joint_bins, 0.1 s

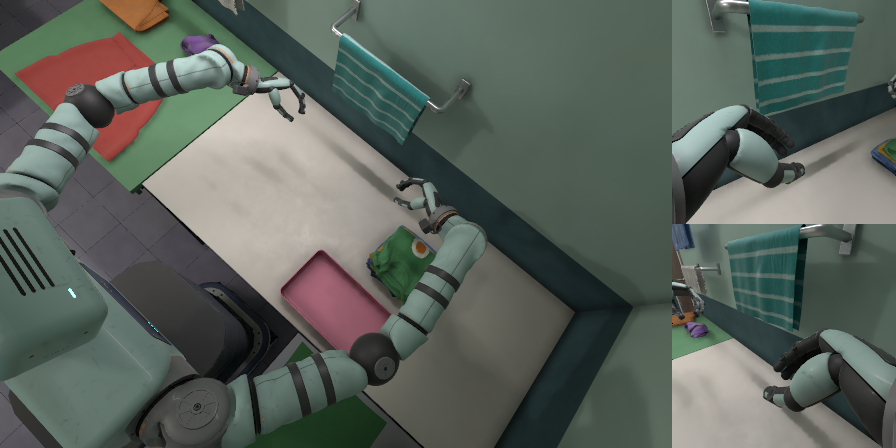R joints 73 50 -40 46 144 -81 11, 663 -226 266, -22 69 -69, 91 40 11, 19, tips 13 23 104, 18 55 105, 4 56 105. L joints 69 49 -44 79 103 -50 48, 652 95 267, -5 -72 -69, -98 17 -11, 20, tips 12 -23 104, 18 -55 106, 4 -55 105. Torso joints 225. Base. Camera 266 -272 1037, 29 13 -95, 65 -75 10

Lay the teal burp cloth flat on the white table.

126 128 131 130 127 135 137 63 128 128 128 128 128 128 128 128 128 128 127 130 124 129 132 132 62 128 128 128 128 128 128 128 128 128 128 128 128 128
